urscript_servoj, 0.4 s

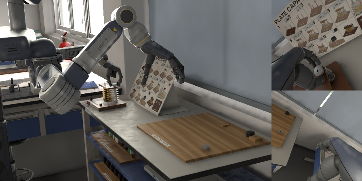R joints 90 91 -48 93 82 -96 14, 400 -490 360, 0 0 -100, 97 -26 0, 96, tips 15 -12 123, 21 106 124, 4 106 125, -13 107 122, -28 104 102. L joints 70 81 -83 68 75 -56 6, 578 486 136, -1 0 -100, -99 -13 1, 32, tips 17 -23 124, 23 -70 125, 6 -69 125, -10 -41 58, -22 -41 52. Torso joints 616. Base. Camera -169 -1663 651, 37 90 -24, 92 -39 -5
servoj([1.5771, 1.5821, -0.8333, 1.6183, 1.4293, -1.6840, 0.2415]) # right
rq_move(0) # right
set_thumb([0.015, -0.012, 0.123]) # right
set_index([0.021, 0.106, 0.124]) # right
set_middle([0.004, 0.106, 0.125]) # right
set_ring([-0.013, 0.107, 0.122]) # right
set_little([-0.028, 0.104, 0.102]) # right
servoj([1.2187, 1.4113, -1.4568, 1.1937, 1.3142, -0.9783, 0.1087]) # left
rq_move(171) # left
set_thumb([0.017, -0.023, 0.124]) # left
set_index([0.023, -0.070, 0.125]) # left
set_middle([0.006, -0.069, 0.125]) # left
set_ring([-0.010, -0.041, 0.058]) # left
set_little([-0.022, -0.041, 0.052]) # left
set_torso([0.616])
set_base([0.000, 0.000, 0.0000])

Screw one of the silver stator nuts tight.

servoj([1.5761, 1.5825, -0.8337, 1.6171, 1.4291, -1.6837, 0.2414]) # right
servoj([1.0938, 1.4539, -1.5289, 1.2670, 0.8848, -1.2499, 1.0974]) # left
set_thumb([0.016, -0.023, 0.124]) # left
set_index([0.024, -0.070, 0.125]) # left
set_middle([0.006, -0.070, 0.125]) # left
set_ring([-0.010, -0.041, 0.064]) # left
set_little([-0.021, -0.039, 0.058]) # left
set_base([0.000, 0.000, 0.0005])
